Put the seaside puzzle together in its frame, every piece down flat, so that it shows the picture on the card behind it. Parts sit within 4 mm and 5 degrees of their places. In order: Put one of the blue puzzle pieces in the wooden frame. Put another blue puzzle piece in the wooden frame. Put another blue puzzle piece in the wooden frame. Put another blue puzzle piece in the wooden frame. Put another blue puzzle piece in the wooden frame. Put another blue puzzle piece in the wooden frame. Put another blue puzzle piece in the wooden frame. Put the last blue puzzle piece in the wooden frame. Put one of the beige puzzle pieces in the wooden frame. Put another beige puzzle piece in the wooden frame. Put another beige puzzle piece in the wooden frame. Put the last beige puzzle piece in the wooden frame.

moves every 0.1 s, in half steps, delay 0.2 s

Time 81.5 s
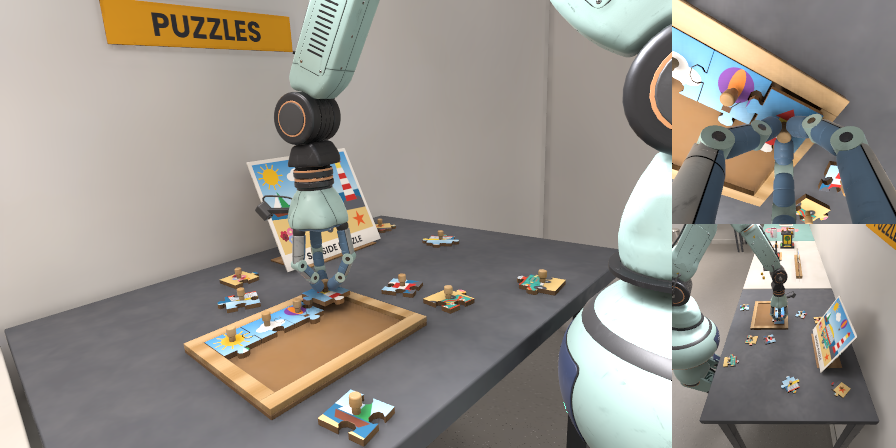C514 R492561412500600500573500568008t500489646i510506646m489506646e534427384

R500510500
R500510500
R500510500
R500508500
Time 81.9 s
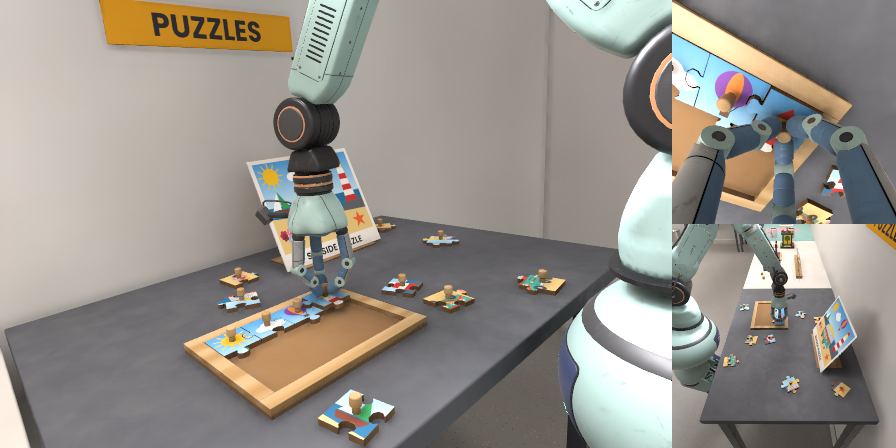C514 R492563412500600500574500567008t500489646i510506646m489506646e533428385

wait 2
R498502500t500506497i492496496m508495496
Rt500502499i497499499m503498499
Rt500499500i501500500m499500500
R500500500t500497500i503501500m497502500
R500496500t500495500i505502500m496502500
R500490500t500486500i512507500m489506500
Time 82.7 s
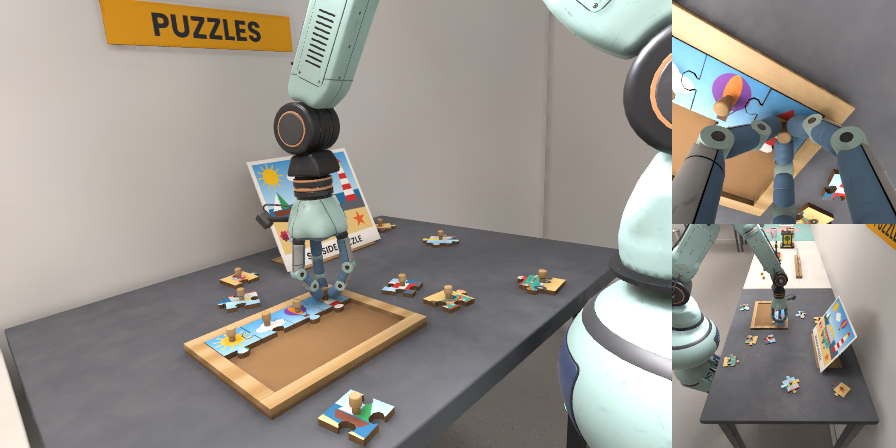C514 R492564412500600500574500567009t500488646i510506647m488507647e532429385

R500474498t500489500i510506500m492505500
R501462492i507504500
R506458466500496498500
R511462435500488498500
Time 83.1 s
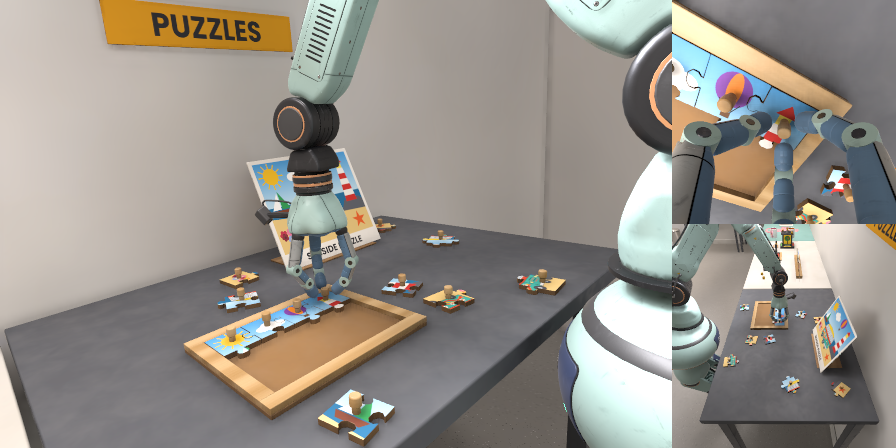C514 R491561412500600500574500567030t500477646i519511646m480511646e534427384

R512472408500482500500
R515484392498478500500
R518492385498476500500
R518496385500474500500
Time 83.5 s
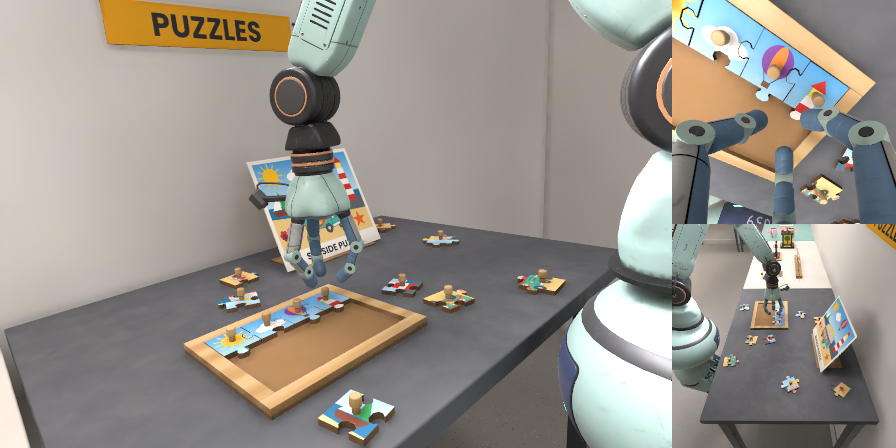C514 R493553399500600501568499573034t500475646i522512647m478513646e539420376

R515500383500472500500
R515504383498472500500
R517508383498476498500
R516512387498480498500
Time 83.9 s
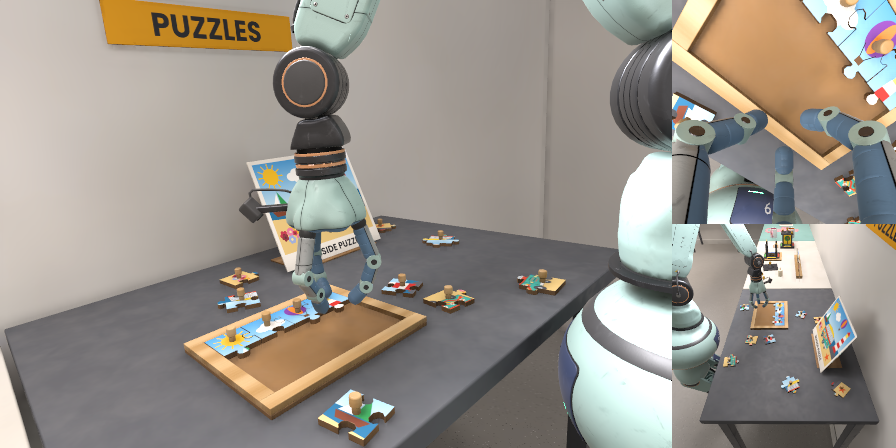C514 R497552374500600501553499585034t500475646i522512647m478513646e543416365

R513518406498488500500
R509522427498494500500
R506524456
R503524481
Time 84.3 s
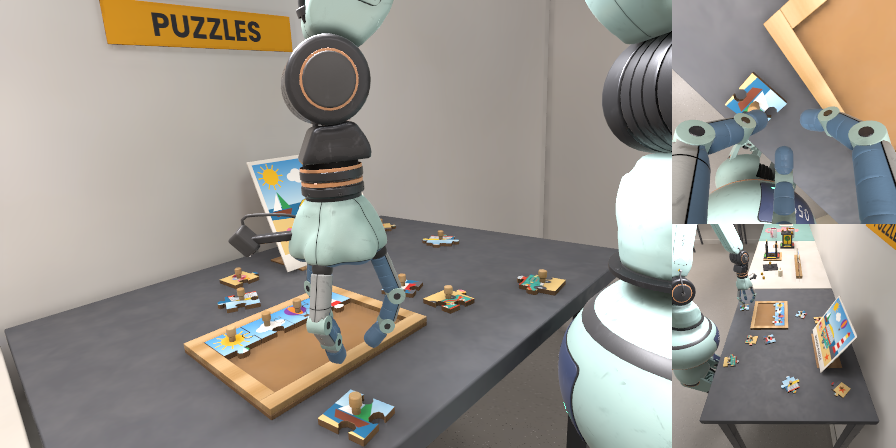C514 R500555350500600501540499592034t500475646i522512647m478513646e542415356

R501514496
R500504498
R500500500
hold
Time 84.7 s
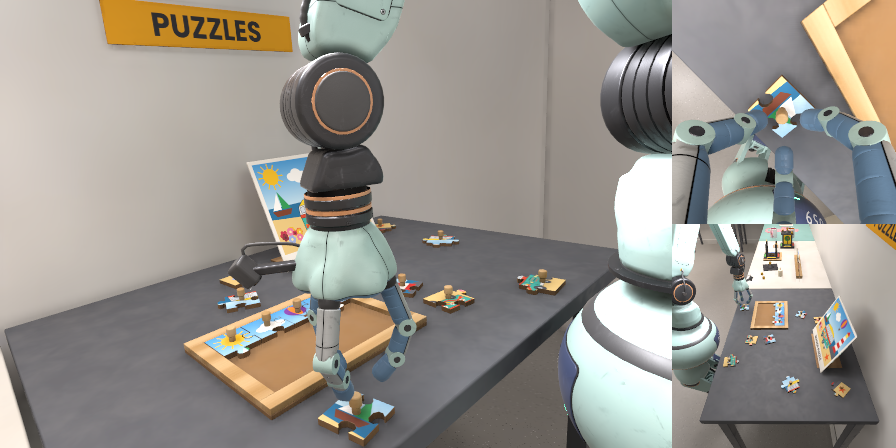C514 R501559344500600500539500592034t500475646i522512647m478513646e538418353

R500502500t500504500i496498500m504498500
R500508498
R497516496i496498500m504498500
R498524498t500504500i495498500m504498500
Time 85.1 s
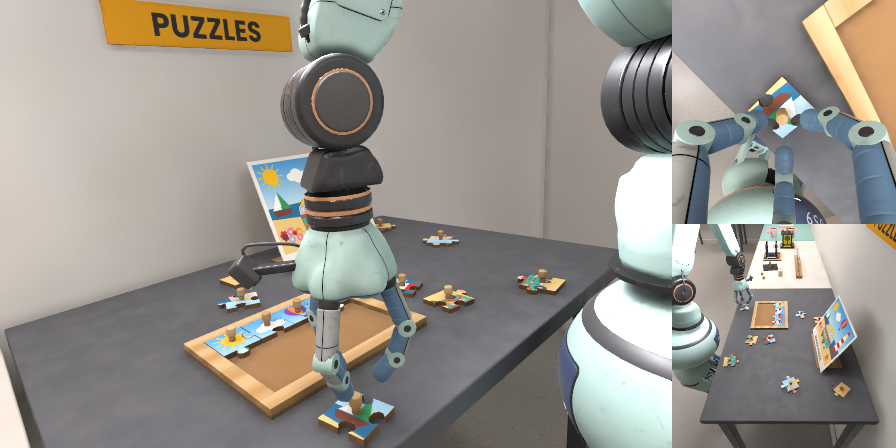C514 R501559344500600500539500592033t500476646i521512647m478513646e537418353

R500526500i496498500m504498500
R500520500t500504500i496498500m504497500
R500512500t500504500i496497500m504497500
R500506500t500504500i496497500m504497500
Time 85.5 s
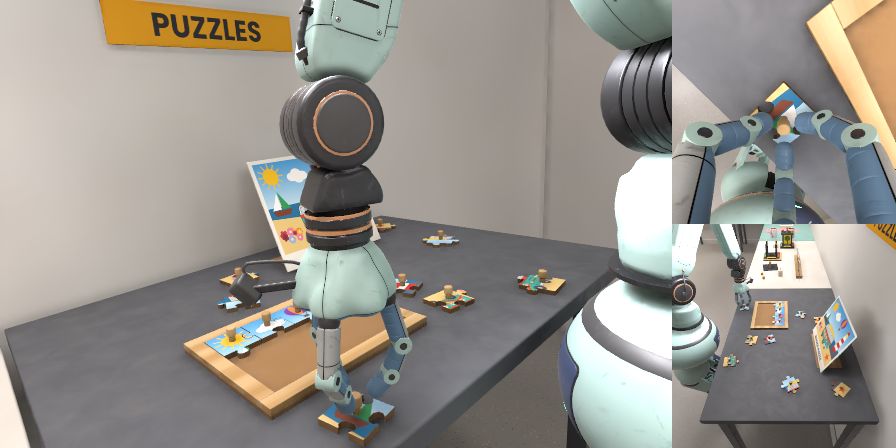C514 R501564344500600500539500592022t500481646i516509647m483510646e533421353

Rt500504501i495497500m504498500
Rt500504501i496498500m504498500
Rt500504500m504498500
Rt500502499i496498498m504498498
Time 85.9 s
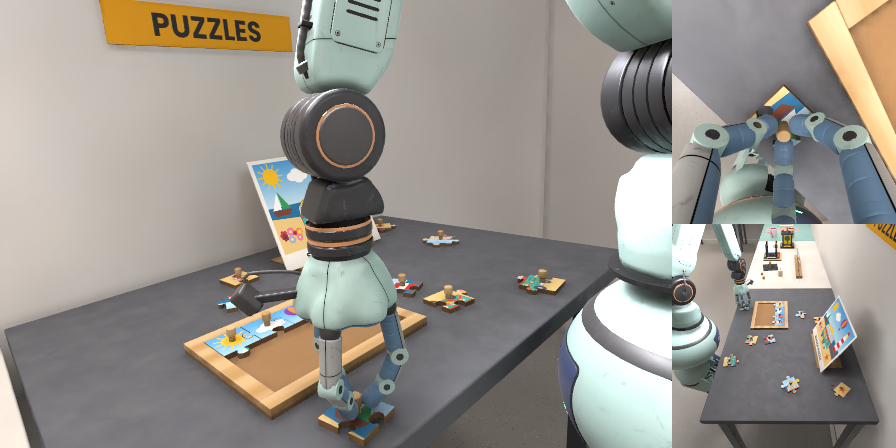C514 R501565343500600500539500592012t500486646i512507647m488507647e531422352

Rt500505497i492495495m508495495
R500492500t500507495i488493492m511493492
R500478500500498500500i489494493m510494493
R500458500500494500500m510495494
